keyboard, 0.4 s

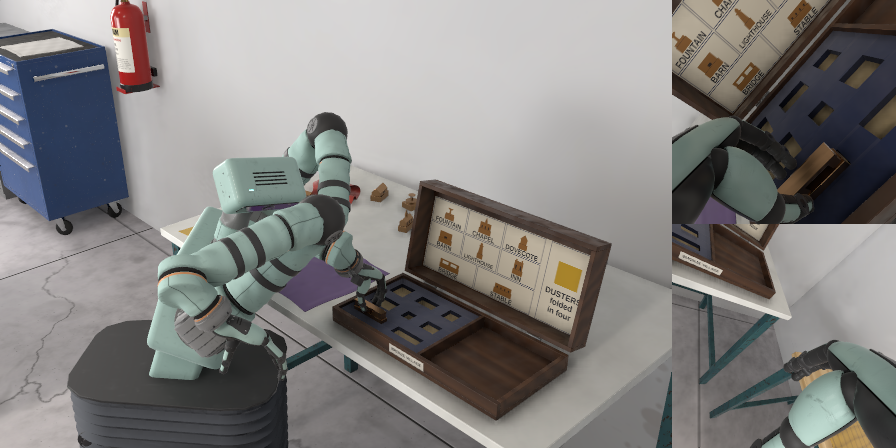R -160 768 1037, 0 100 0, 100 0 -10, 81, tips 13 -10 103, 18 89 104, 3 90 105. L 56 894 1441, 0 100 -1, -76 -1 -65, 27, tips 13 -19 104, 18 -58 106, 3 -58 105. Base. Camera 953, -1 43 90, 100 3 0

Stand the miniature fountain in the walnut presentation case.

L> r3 z4
